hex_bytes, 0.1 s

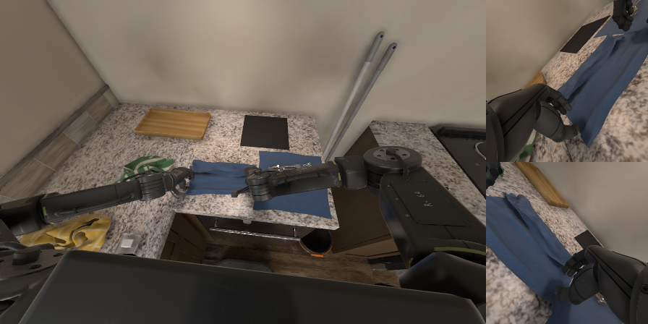R 24 580 314, -1 100 6, -15 -7 99, 26, tips 13 21 104, 18 60 105, 4 61 105, -10 61 103, -24 63 92. L -217 579 309, 2 100 6, -28 6 -96, 27, tips 13 -21 104, 18 -60 105, 3 -61 105, -10 -62 102, -24 -63 92. Base. Head 6 54. Camera 1542, 0 81 58, 100 0 0

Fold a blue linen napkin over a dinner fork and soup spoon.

7F77E382A8287FF7FFD2D80F8A97D28007AD7ED8007D47EF80080080080080080081882C81E7D57FD7E0ACC8008448098007FA80D8008008008008008007FF7F2800800800800800800
